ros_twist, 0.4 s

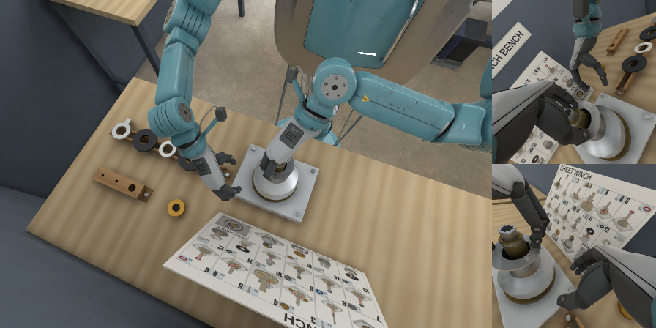R 479 -147 123, -37 32 -87, 86 47 -20, 55, tips 15 12 125, 22 82 126, 5 82 126. L 421 -53 180, -1 0 -100, -94 34 1, 49, tips 15 -15 124, 21 -79 126, 4 -79 125. Base. Camera 643 -20 725, -32 -17 -93, -39 92 -4

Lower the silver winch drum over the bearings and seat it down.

right_twist: {linear: {x: 0.000, y: 0.000, z: 0.000}, angular: {x: 0.00, y: 0.00, z: 0.00}}
right_gripper: {position: 0.055}
right_thumb: {thumb_x: 0.000, thumb_y: 0.000, thumb_z: 0.000}
right_index: {index_x: 0.000, index_y: 0.000, index_z: 0.000}
right_middle: {middle_x: 0.000, middle_y: 0.000, middle_z: 0.000}
left_twist: {linear: {x: 0.000, y: 0.001, z: -0.013}, angular: {x: 0.00, y: 0.00, z: 0.00}}
left_gripper: {position: 0.049}
left_thumb: {thumb_x: 0.000, thumb_y: 0.000, thumb_z: 0.000}
left_index: {index_x: 0.000, index_y: 0.000, index_z: 0.000}
left_middle: {middle_x: 0.000, middle_y: 0.000, middle_z: 0.000}
cmd_vel: {linear: {x: 0.000, y: 0.000}, angular: {z: 0.000}}
